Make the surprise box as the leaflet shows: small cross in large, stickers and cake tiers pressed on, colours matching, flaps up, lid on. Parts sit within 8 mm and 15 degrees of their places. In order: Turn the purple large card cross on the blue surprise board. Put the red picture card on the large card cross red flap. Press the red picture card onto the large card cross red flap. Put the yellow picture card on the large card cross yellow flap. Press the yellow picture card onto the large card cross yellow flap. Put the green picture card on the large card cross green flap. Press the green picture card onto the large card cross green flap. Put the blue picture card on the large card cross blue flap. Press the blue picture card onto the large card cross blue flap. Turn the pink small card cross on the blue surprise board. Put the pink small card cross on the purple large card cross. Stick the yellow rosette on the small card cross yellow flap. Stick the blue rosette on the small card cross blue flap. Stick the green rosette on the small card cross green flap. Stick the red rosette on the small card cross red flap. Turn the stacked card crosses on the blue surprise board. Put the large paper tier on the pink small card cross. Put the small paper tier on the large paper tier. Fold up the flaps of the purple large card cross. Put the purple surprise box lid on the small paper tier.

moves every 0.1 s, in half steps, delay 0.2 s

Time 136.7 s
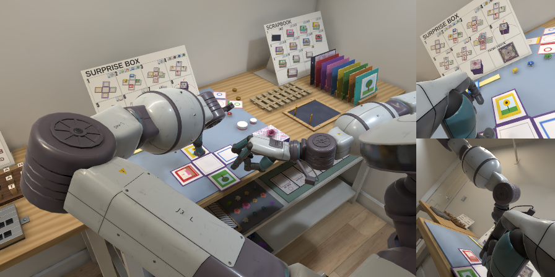C537 R522658425432572514430431517000t530554600i526558653m508554593e682619456 L483666452503600503566500425035t523480640i523403642m509446592e448575334

R519496576479514483500 L457498524502566500500
R518498572480514485500 L461498524502562500500
R516498569480514487500i500501500 L461498524502558500500
R517498566482514486500e509462491 L465500521502554500500e490536497
R518498568480516487500 L465498521502556502500e485584506
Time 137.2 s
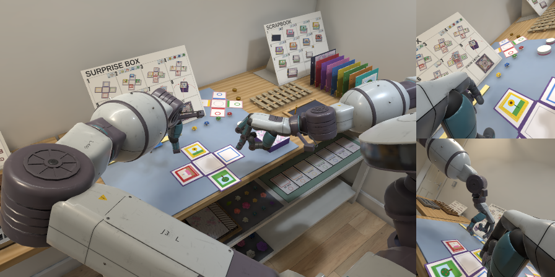C537 R527653442444582508424445535000t529554600i526559653m508554593e688606453 L472666459504600500512500401035t523480640i523403642m509446592e442583325

R518498570478516489500e507476493 L463496523502558502500e482620515
R518502572476518489500e508494497 L458504520500560500500e490634528
R517510576474518489500e503494495 L457500526500564502500e511618549
R521528580473520492500e500494500 L457500528500570502500e528612573
R520544570477518493500e498514502 L457504526500570502500e542582587
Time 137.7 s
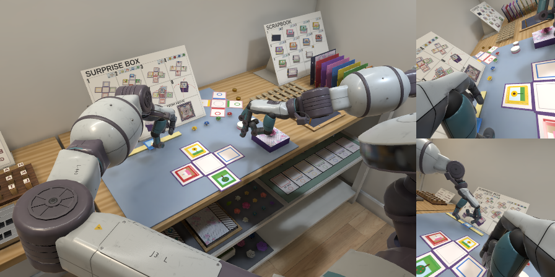C537 R531654457452588499425459553000t529554600i526559653m508554593e691600450 L464665464502600500467501405035t523480640i523403642m509446592e438604327

R512554541487510496500e499532506 L465508521498560502500
R504546516496504499500 L474516518498544502500
R502526500 L485532510498528502500
L490540503498516502500
hold
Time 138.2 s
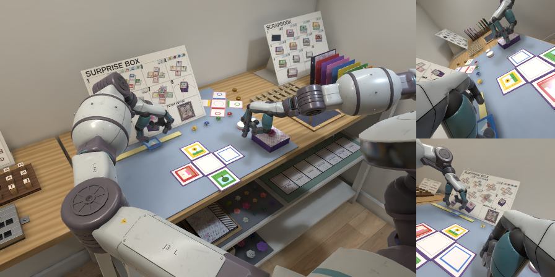C537 R535664471456589490430473566000t529554600i526559653m508554593e690603451 L454667470501600500422501437035t523480640i523403642m509446593e447621345

L498506500
hold
L502500500500500500500
L500502500
L500518500
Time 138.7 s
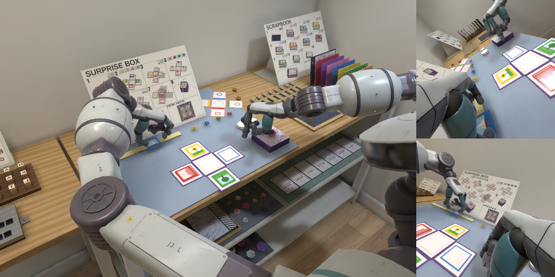C537 R535664470456589491430472566000t529554600i526559653m508554593e690604451 L453671470500600500419500441035t523480640i523403642m509446593e449623349

L500534500500502500500
L500540500
L498532500
L500518500
hold
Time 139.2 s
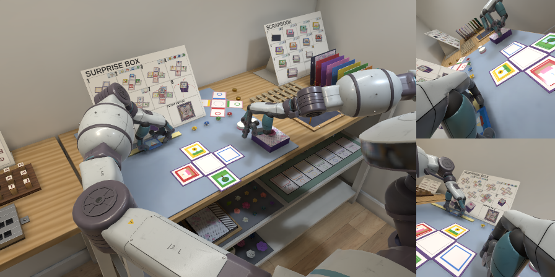C537 R535664470456589491430472566000t529554600i526559653m508554593e690604451 L453676470500600500419500442035t523480640i523403642m509446593e450626349

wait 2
Li500501498
Li501505494
hold
Li501504496
Lt500498499i500499501
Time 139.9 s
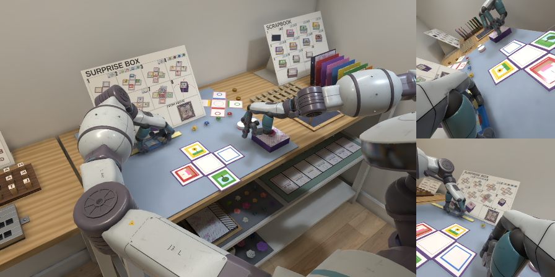C537 R535664470456589491430472566000t529554600i526559653m508554593e690604451 L453678470500600500419500442033t523480640i524407637m509446593e450627349

Lt501495499i500501502m500500498
Lm500500496
Lt500495499i500503499
Lm500500496
Lm500500496
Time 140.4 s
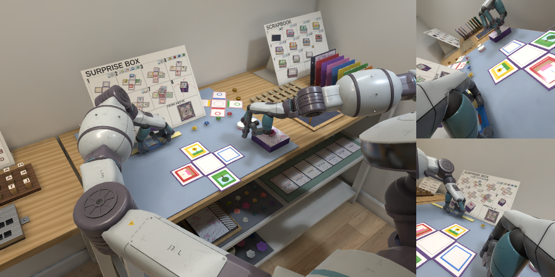C537 R535664470456589491430472566000t529554600i526559653m508554593e690604451 L453678470500600500419500442031t523479639i524409637m509446590e450627349

L500502500t501496499i500501499
Lm500500498
hold
hold
L502492500
L502480500m500499499
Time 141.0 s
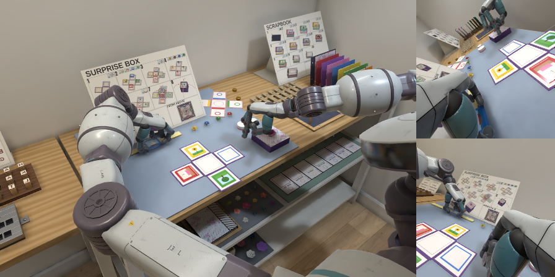C537 R535664470456589491430472566000t529554600i526559653m508554593e690604451 L453678470500600500419500442030t523478638i525409636m509446585e450627349

L502458502500502500500t501496495i501503498e498474502
L508444499500508500500e501466508
L541448490498532498500e513472524
L580466481496558499500e528486543
L608488477496578499500e540498557
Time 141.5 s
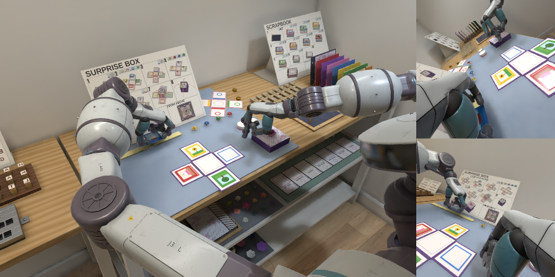C537 R535664470456589491430472566000t529554600i526559653m508554593e691604451 L454670470500600500416500445028t524476634i525410635m509445584e449623349

L614496478494584497500e551496564
L616502476492586497500
L618500476490586499500
L617502474492586501500e562490566
L617502474492584501500e559466560
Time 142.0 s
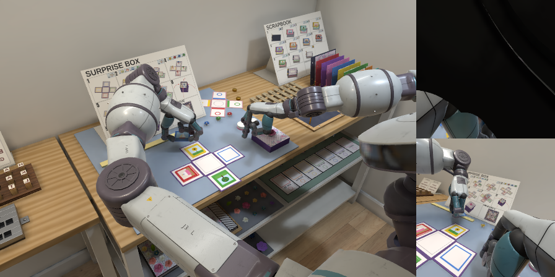C537 R535664470456589491430472566000t529554600i526559653m508554593e691604451 L481667463500600497400501509028t524475634i525409635m509445584e458622361

L614500474492582503500e558446555
L606502477492576503500e560438552
L588508480492564503500e554448543
L567518485494548503500e545458534
L541534490496530501500e529486520
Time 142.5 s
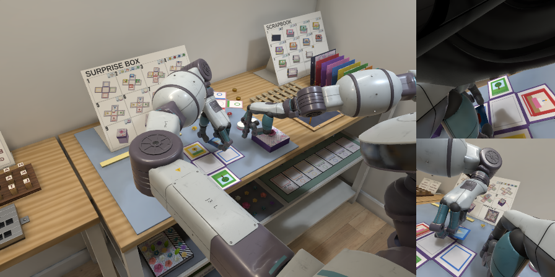C537 R535664470456589491430472566000t529554600i526559653m508554593e690604451 L508668457494600494430501571028t524475634i525409635m509445584e472613375

L522544495498516500500e516508512
L506534497
L502514500500502500500
hold
hold
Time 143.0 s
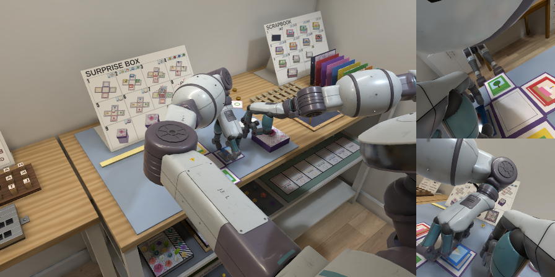C537 R534664470456589491430472566000t529554600i526559653m508554593e690604451 L515675455492599493445502583028t524475634i525409635m509445584e478610380

hold
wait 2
L498502500
L496502501
hold
hold
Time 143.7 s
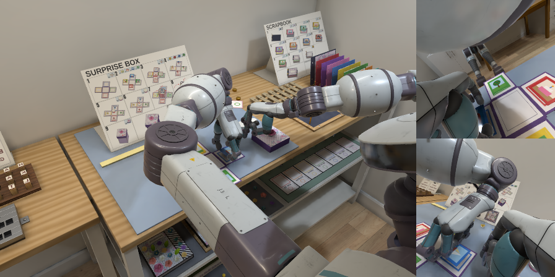C537 R535664470456589491430472566000t529554600i526559653m508554593e690604451 L516675455492599493445502584028t524475634i525409635m509445584e478610380

hold
R483512492 L498508502
R466526485 L497516505500498500500
R451538481500500498500e451508527 L497524508
R451538483e449508525 L495522509500496500500
R464534485 L499514504
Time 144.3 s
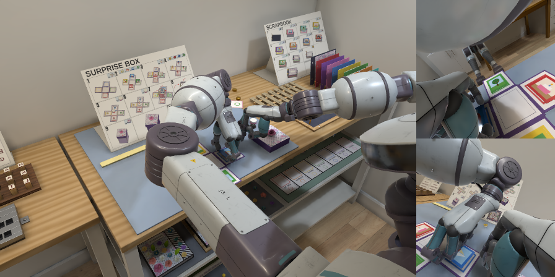C537 R530667468456589491430472566000t529554600i526559653m508554593e687605453 L515677456492599493444502583028t524475634i525409635m509445584e479611380

R480530489
R491526493
R496522499
R498516500
Ri499502501
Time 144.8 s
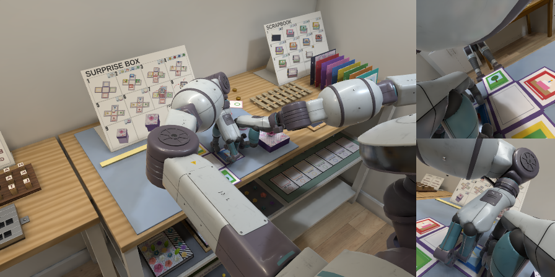C537 R524675465456589491430473566000t529554600i526559653m508554593e678609457 L515679457492599493443501582028t524475634i525409635m509445584e479613381

Ri499503501
R498514500498500498500
Ri500501500
hold
hold
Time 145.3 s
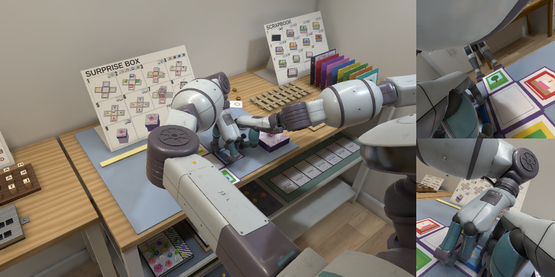C537 R524675465456589491430472566000t529554600i526560654m508554593e678609457 L515679457492599493443501582028t525475634i525409635m509445584e479613381

Ri499503501 Lt500499500i500502500
Lt500501500i500501500
L498500502t500501501i500499500
Lt499501502
R498514500i499501500 Li500498501
Lt501502504i499498502
Lt501505507i499496505
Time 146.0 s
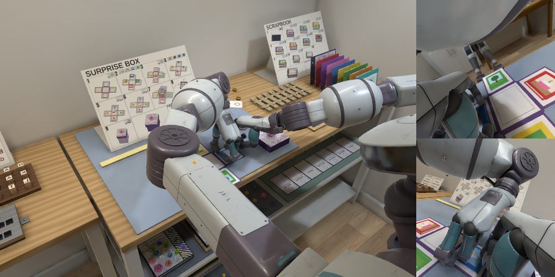C537 R524675465456589491430472566000t530554600i526560654m508554593e678609457 L515679457492599493443501582028t524476635i525409635m509445584e479613381

Ri499502501 Lt500504506i499496505
Lt497505505i499498503
R498514502 Lt497506503i500501500
L496512503498500498500t496506503i500501499
Ri500499500 L498510502t497507502
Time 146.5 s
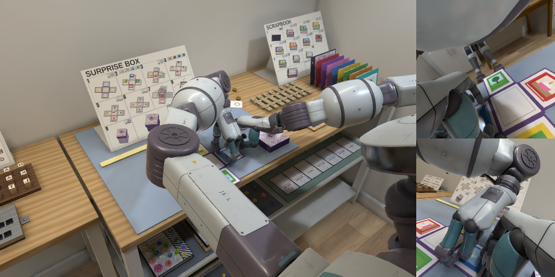C537 R524675465456589491430472566000t530555600i526561654m508554593e678609457 L515678457492599494443501582030t525475640i524404641m509445584e479612380

R498514502 Lt495506501
R498512502 L499508504t495506500
L499506504t495505499
L499504504
Lt497503499
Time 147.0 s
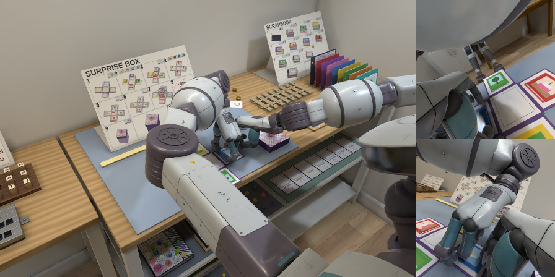C537 R524675465456589491430473566000t530555600i526560654m508554593e678609457 L515678456492599493443501582031t521476640i524405640m509445584e479612380

L500502502t498501499
Lt498500499
Lt501499499
Lt505500502i499499502m500501504
L498500500t506500502m500501506
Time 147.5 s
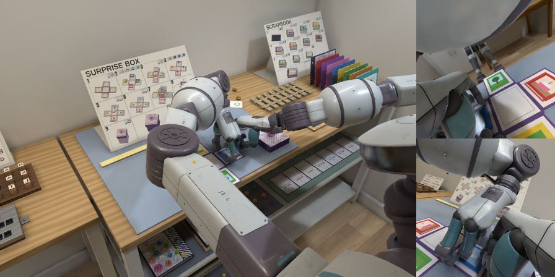C537 R524675465456589491430473566000t530554600i526560654m508554593e678609457 L515678457492599493443502582034t517480638i524405640m509445584e479613381

L498492500m500500507
L496480499t502501501m500500504e497482494
L485454492500496500500t501501500e486468488
L473434484500484500500m500500501e465464468
R500508500 L459440469502454498500m500500501e429472441
